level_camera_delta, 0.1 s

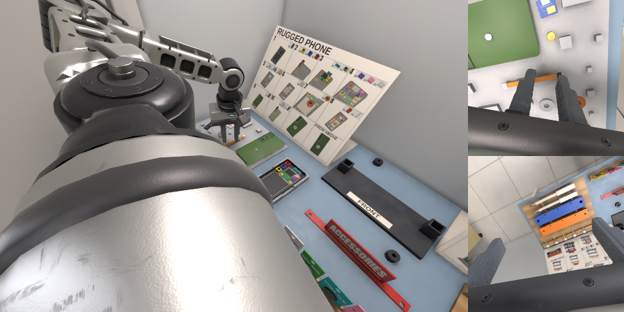R 333 -14 -256, 0 100 0, -40 0 92, 110. L -12 445 464, 0 100 0, -98 0 -19, 27. Base. Head 66 49. Camera 507, 0 76 65, 100 0 0

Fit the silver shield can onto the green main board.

R500500500 L461504528500473500500 E499500
